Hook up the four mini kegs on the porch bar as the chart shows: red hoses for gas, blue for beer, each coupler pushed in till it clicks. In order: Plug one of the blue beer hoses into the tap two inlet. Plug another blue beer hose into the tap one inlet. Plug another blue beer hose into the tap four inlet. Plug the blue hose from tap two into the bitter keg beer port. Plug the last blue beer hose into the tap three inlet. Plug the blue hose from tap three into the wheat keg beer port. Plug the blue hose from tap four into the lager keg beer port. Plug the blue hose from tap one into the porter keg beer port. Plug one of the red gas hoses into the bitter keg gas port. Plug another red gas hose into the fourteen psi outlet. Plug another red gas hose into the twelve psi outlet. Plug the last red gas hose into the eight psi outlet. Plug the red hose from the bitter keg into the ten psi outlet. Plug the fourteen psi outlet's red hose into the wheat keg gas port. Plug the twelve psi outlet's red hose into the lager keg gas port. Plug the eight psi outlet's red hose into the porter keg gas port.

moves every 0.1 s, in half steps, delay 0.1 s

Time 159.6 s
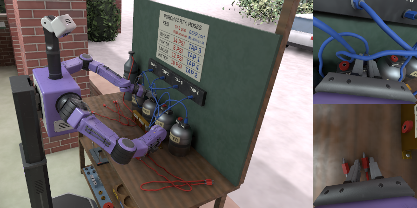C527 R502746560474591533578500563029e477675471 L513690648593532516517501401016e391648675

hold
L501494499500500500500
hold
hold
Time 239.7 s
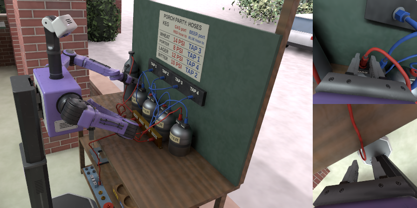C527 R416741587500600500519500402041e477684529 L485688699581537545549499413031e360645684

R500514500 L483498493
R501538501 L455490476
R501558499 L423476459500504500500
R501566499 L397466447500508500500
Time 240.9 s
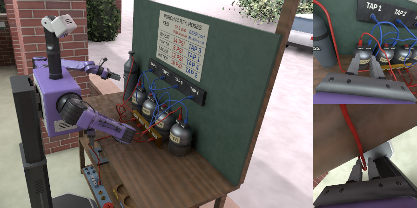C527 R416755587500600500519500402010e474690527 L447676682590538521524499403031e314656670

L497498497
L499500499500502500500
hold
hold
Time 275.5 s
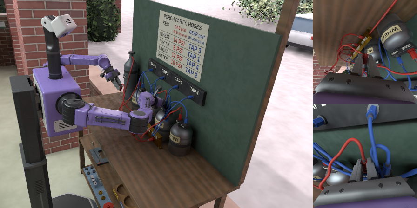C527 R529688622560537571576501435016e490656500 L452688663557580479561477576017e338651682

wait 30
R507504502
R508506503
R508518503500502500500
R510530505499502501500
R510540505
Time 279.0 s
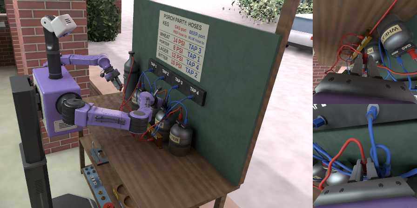C527 R529688622560537571576500435016e490656500 L452688662557580479561477576017e338651682

R510546505501502501500
R511546503503502500500
R511544503504502502500
R511544503501502504500
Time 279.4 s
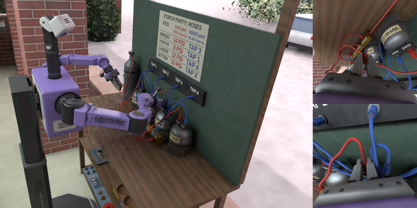C527 R529688622562534571576499435016e490657501 L452688662557580479560477576017e338651682

R512542505497502508500
R512544505494502511500
R514542506491502514500
R514540506491502514500
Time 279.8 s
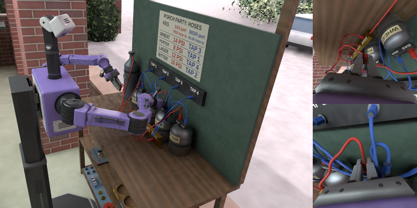C527 R529689622561534571576499435016e490657501 L452688662557580479560477576017e338651682

R514536506491502514500
R514536506492502512500
R512536508491502511500
R511536506494502508500
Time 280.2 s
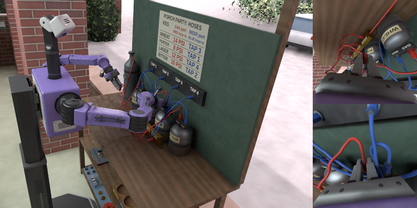C527 R529689622560540569576500435016e490655502 L452688662557580479560477576017e338651682

R510532505500502503500
R510524502506502500500
R508512500509502498500
R508506500509502498500
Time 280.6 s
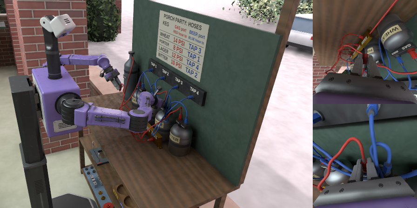C527 R529689622560539570576500435016e490655502 L452688662557580479560477576017e338651682

R507500502507502496500
L504502502
hold
hold
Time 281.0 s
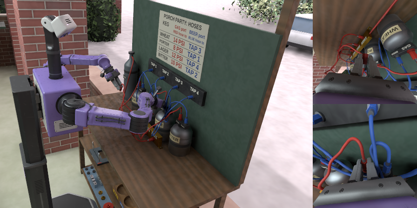C527 R529689622561538570576499435016e490655501 L452688663556580479561477576017e338651682

hold
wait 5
R508510500 L529468487488486492500
R508516500506500500515 L557436473473470484500
R508514500 L590418463463460477500
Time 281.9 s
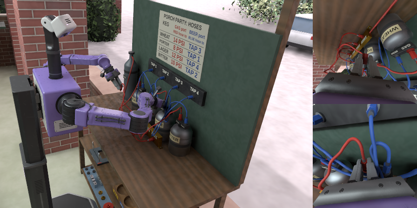C527 R529689622561537570576499435016e490656501 L454686662558578479558478579017e339651682

R508512500 L610426461459454475500
L628446463458454474500
L638462468460456474500e595524507
L640482477469466480500e608550500
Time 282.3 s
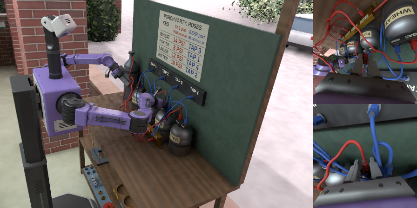C527 R529689623560535571576500435030e490656501 L470675657573566479535491593017e347651684

L635498489478476485500e615566491
L626512503e607562485
L613520512
L595520517
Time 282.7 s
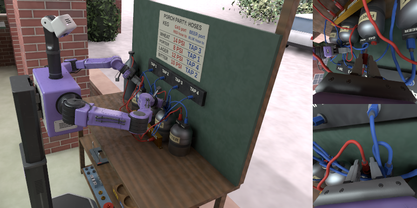C527 R529689623561535571576500435030e490657501 L488674655579558481523499597017e365659683

L578518521
L565516522
L558514523
L542510517
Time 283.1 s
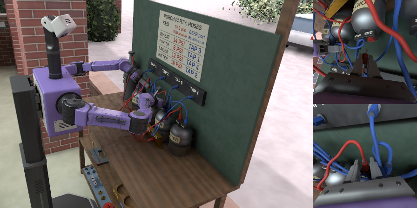C527 R529689623561535571576500435031e490657501 L502677658580557482522500598017e376662680

R506514495
L513504502
hold
hold
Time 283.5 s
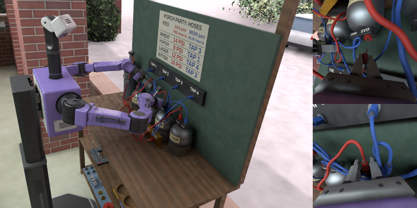C527 R529689623561535571576500435031e490657501 L506678660580557482522500598017e380662679

hold
L504502499499500501500
hold
L503510500
L506528500497500500500
L506542500
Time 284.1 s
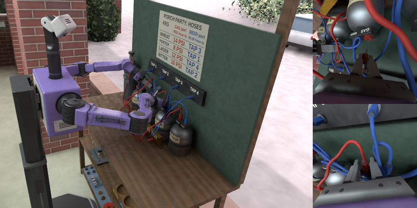C527 R529689623561535571576500435031e490657501 L506678660580557482522500598017e380662679

L506546500
L503544500
L503540500
L504540499500500503500
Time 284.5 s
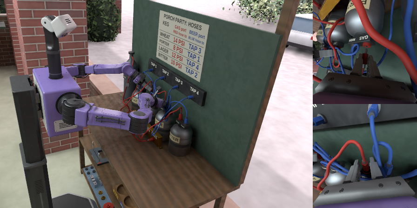C527 R529689623561535571576500435031e490657501 L506685660581556482522501598017e380665679

L507544499501500507500
L507548499502500511500
L508552500503500519500
L508548500
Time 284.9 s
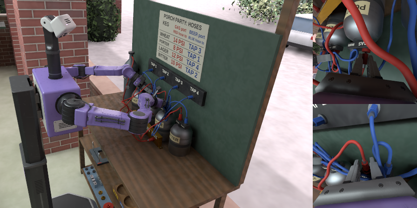C527 R529689622561535571576500435031e490657501 L506689660580557482522500598017e380666678

L506546500500500508500
L506546500497500500500
L504546502496500496500
L504526502496500496500
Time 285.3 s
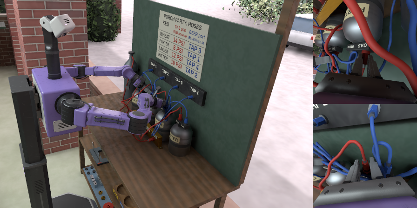C527 R529688622561535572576500435031e490657501 L506690660581557482521500598017e381667678

R510516496500504503500 L503506500
L503494500498502507500
R509516498
L503494500498500504500
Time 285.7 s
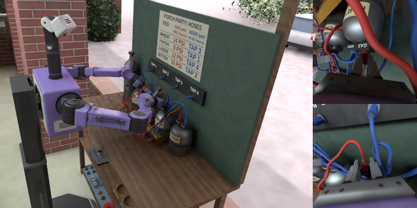C527 R530689623561535571576500435031e490657501 L506690660581556482522501598017e379668678

hold
hold
R504514496
hold
L500496500
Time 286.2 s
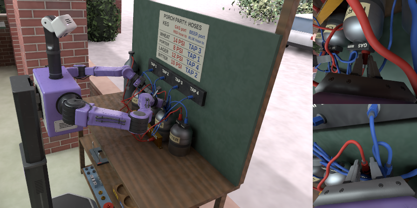C527 R530689623561535571576499435031e490657501 L506690660580557482521501598017e379667678

L501502501
L501504501501500499514
hold
hold
L501508499
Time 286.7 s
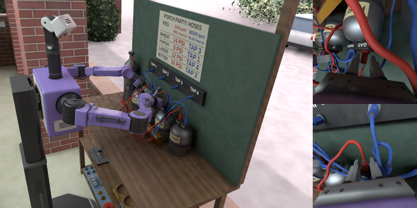C527 R529689623561535571576499435031e490657501 L506690660581556482521501598031e379667678

R498508486 L493496501
R483496469 L474476501
R466476450 L453452502
R454456437 L434432498
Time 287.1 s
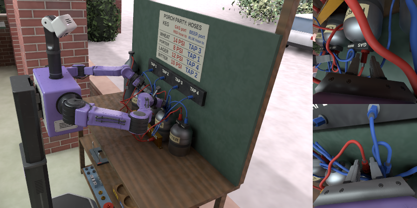C527 R528688621561535571576499435031e490656500 L504689661581556482521501598031e378667679

R446438425501500504500 L417420494
R442426415501498504500 L404412489500502500500
R443420403500494503500 L392410490500506500500
R445418391500486503500 L377416494501510501500
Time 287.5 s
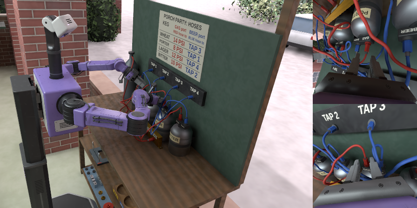C527 R520678611560536572577500436031e489651489 L492677661581556482521501598031e367662682

R450418378500478503500 L367420504501514501500
R452422368500472503500 L358428512501516501500
R455418366501466501500 L353430516499518501500
R458420372501464501500 L353436521499518501500
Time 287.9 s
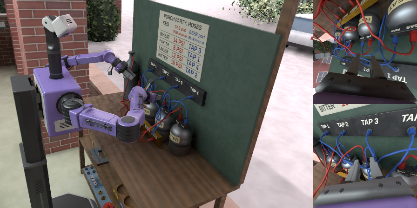C527 R513666593550536578584500446031e481646469 L471664662579556477527500596031e350655684

R466430399501468501500 L377448521499516501500
R477452438503478500500 L418466517
R489472470
hold
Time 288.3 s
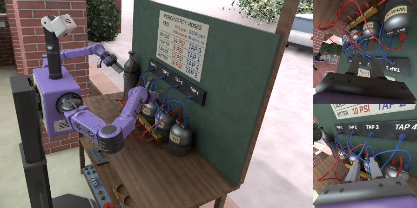C527 R508656578538536585591501459031e467646451 L453656664578556472534501594031e331649680

hold
hold
hold
hold
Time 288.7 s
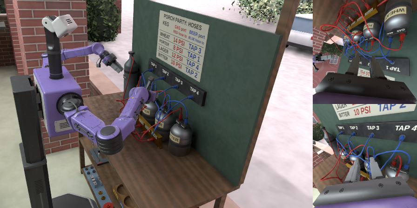C527 R508655577536535586592501461031e465646450 L453656665577556471535501594031e330648679

hold
hold
hold
hold
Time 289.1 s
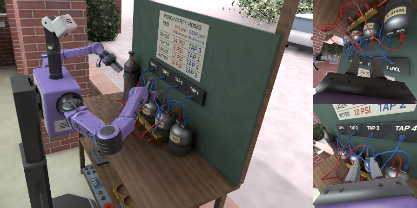C527 R508655577536535586592501461031e465646450 L453656665577556471535501594031e330648679

hold
hold
hold
hold
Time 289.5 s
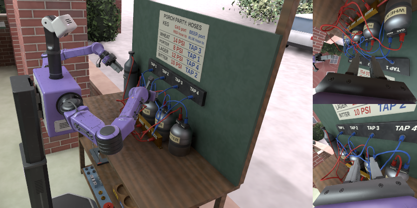C527 R508655577536535586592501461031e465646450 L453656665577556471535501594031e330648679

hold
hold
hold
hold
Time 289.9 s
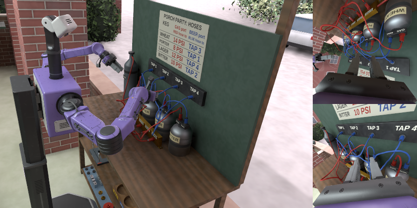C527 R508655577536535586592501461031e465646450 L453656665577556471535501594031e330648679

done
